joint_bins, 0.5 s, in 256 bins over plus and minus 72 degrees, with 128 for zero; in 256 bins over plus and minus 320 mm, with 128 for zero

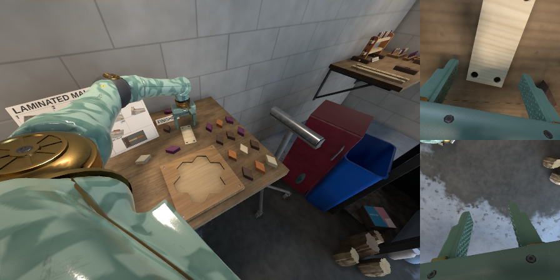R joints 117 83 -120 118 -122 97 -85, 372 -416 147, 0 0 -100, 100 0 0, 48. L joints 81 62 -98 58 118 -83 82, 487 555 40, -1 1 -100, -89 46 2, 80. Torso joints 356. Base. Camera 120 54 554, 52 46 -72, 67 -75 0

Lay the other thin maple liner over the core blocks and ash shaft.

128 128 128 128 128 128 128 111 122 125 128 125 126 135 125 186 128 128 128 128
